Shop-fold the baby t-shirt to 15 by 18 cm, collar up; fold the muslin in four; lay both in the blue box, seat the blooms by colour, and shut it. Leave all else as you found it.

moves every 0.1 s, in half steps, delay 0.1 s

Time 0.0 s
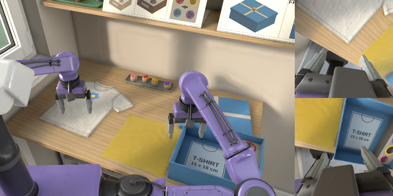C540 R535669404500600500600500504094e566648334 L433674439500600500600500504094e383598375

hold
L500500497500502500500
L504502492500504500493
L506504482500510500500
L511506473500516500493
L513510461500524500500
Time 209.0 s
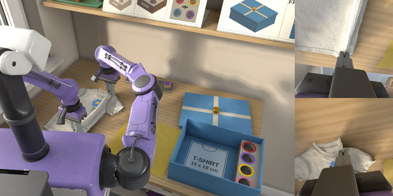C540 R456700503503600505592500460004e501638430 L428700438500600500592500460004e369593408

R464456516515500493500e472484497 L464456516
R464456516515500493500 L466456515
R466458515515500493500 L466458515
R467458516515500493500 L467460514
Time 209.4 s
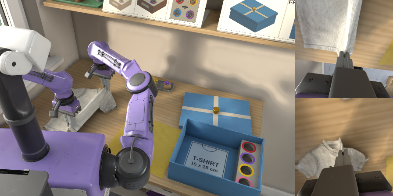C540 R452694505506599512592500460004e497637430 L424694440500600500592500460004e364592406

R467460514513500494500 L466460512
R466458515512500496500 L464458513
R466456515512500496500 L464456513
R464454516512500496500 L463454515
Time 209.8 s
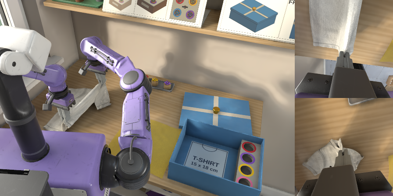C540 R446687508509598519592500460004e490633429 L418687443500600500592500460004e357591402

R463454517512500496500 L463454515
R463454517512500496500 L463456517e459500484
R464456516512500496500 L464456516
R466458515512500496500 L466458515
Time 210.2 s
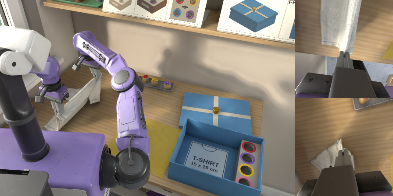C540 R441680511511596525592500460004e483632428 L413680445500600500592500460004e351591399

R467462514512500496500 L469462512e462508492
R472466513510500497500 L472466510e462512497
R475470510507500497500 L476472509e463514502
R482478509506500498500 L481478508
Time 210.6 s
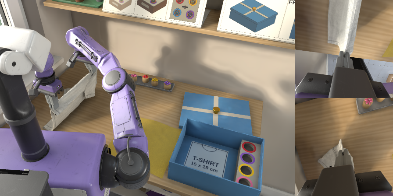C540 R436675513513595530592500460004e476632427 L408675447500600500592500460004e346592398

R487484506 L487484506
L493490503
R497494503502500499500
hold
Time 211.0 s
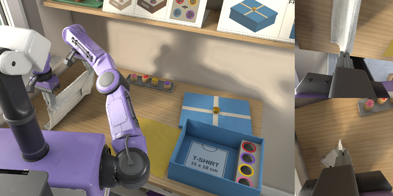C540 R435673513513594531592500460004e473632426 L406673448500600500592500460004e344593398

hold
hold
L500500500
hold
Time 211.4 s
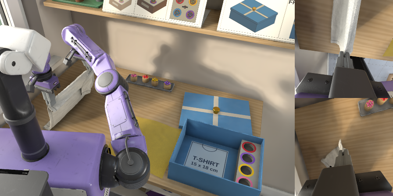C540 R434673513514594531592500460004e472633426 L406673448500600500592500460004e344593398

hold
hold
hold
R502500499 Le494506505
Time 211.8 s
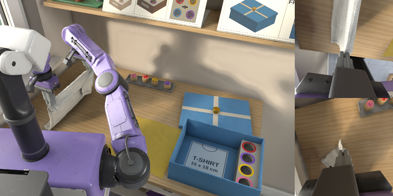C540 R434673513514594531592500460004e472633426 L406673448500600500592500460004e344593398

Le475522520
Le455544539
Le443562554
Le441574561
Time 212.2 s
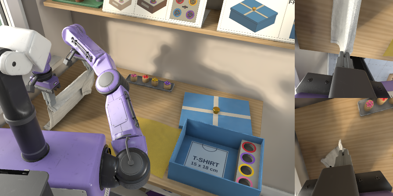C540 R435673513514594531592500460004e473632426 L407673448500600500592500460004e339597402

Le445580560
Le453584559
Le459586557
Le466586553
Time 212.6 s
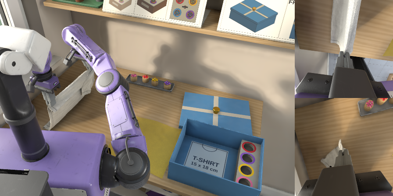C540 R435673513514594531592500460004e473632426 L406673448500600500592500460004e332609411

L500500500e479568540
R504502499 L502502499501500502500e491542528
R507502497500500503500 L506502498501500504500
R512504496501498504500 L511504494503500507500
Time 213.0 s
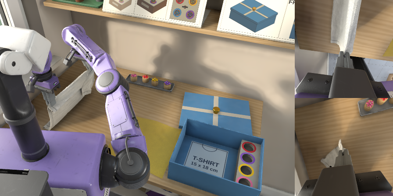C540 R435673513514594531592500460004e473632426 L406673448500600500592500460004e329617416

R515506493502498509500 L515506493504500512500
R518508493502496509500e565488507 L519510492506500513500
R519510492502496509500 L519510492507500515500
R521512491500496510500 L521512491508500517500
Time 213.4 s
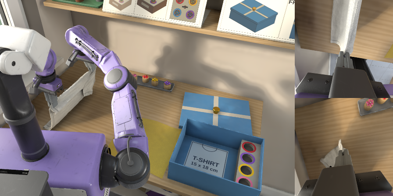C540 R437674512510594532592503462004e479630427 L409674447494600503592506461004e332616417

R522514492502496512500 L521512491507500518500
R522516490502496512500 L521516491508500519500
R524520488501496514500 L522520490509500521500
R526524487501496514500 L525524490510500522500
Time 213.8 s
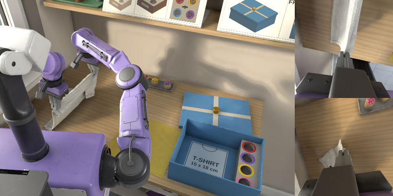C540 R440676511504594533593509464004e489629428 L412676446485599506591516461004e339612419

R528528487501496517500 L527528489510500525500
R528532487499494518500 L528532487511500527500e582480516
R530534486499494518500 L530536486511502527500e587484515
R530536486499494518500 L530538486511500527500e590488512
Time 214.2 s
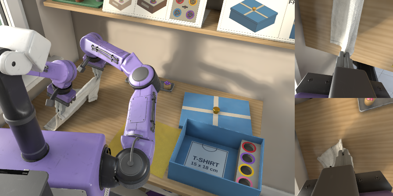C540 R444681509494594534592518466004e502629427 L416681444471595513587531462004e352608421

R530536486499496518500 L530538486511500527500e593490510
R530536486499496518500 L530536486510500525500
R528534487497496518500 L528534487510500522500
R527534489495496517500 L527532489509500521500
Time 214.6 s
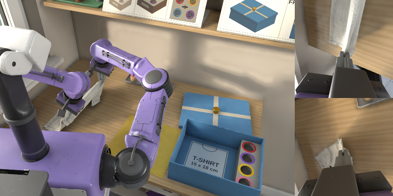C540 R449686507485593533591526468004e512632426 L421686442459589518582545465004e366607422

R524534488495496517500 L525534490509500521500
R524534488495496517500 L525532490509500521500
R524534488495498517500 L524534488508502519500
R524534488494498515500e541536493 L524532488509500518500
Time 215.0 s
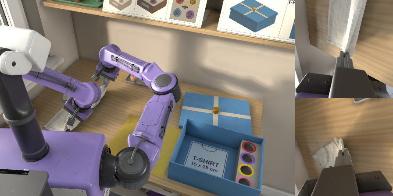C540 R452691506477592531589532469004e517634425 L424691440451584521577554467004e375607422

R524532488494498515500e539534491 L524532488508500517500
R524530488493498513500 L524532488507500515500e561524502
R525528490493500513500 L525530490504500512500e552530507
R526528487493500511500 L525528490505500509500e545528508
